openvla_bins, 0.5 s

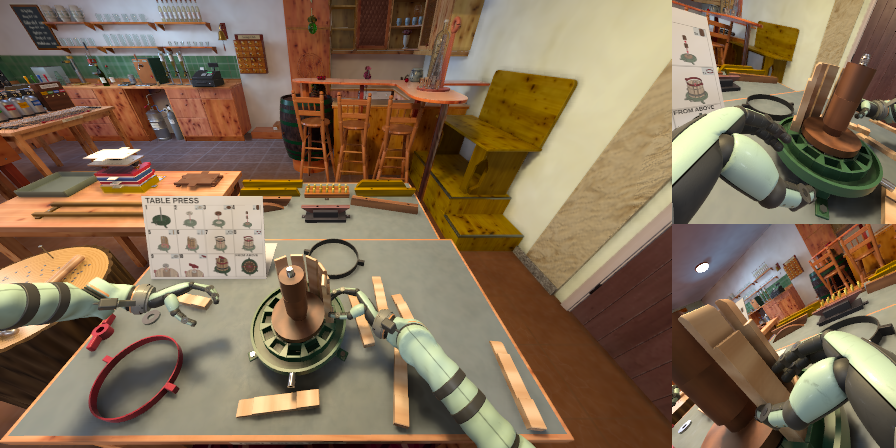R -8 202 564, -99 13 11, 0 -63 77, 35, tips 12 13 105, 21 61 106, 5 61 105. L -314 206 533, 78 62 0, -47 58 -67, 50, tips 13 -8 104, 20 -71 105, 6 -71 105. Base. Head 0 32. Camera 632, 0 -79 -62

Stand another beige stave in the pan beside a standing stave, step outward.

141 127 127 128 128 128 136 128 130 128 128 129 128 128 129 128 151 146 117 172 176 156 159 128 128 128 128 128 128 128 128 128 128 128 128 128 128
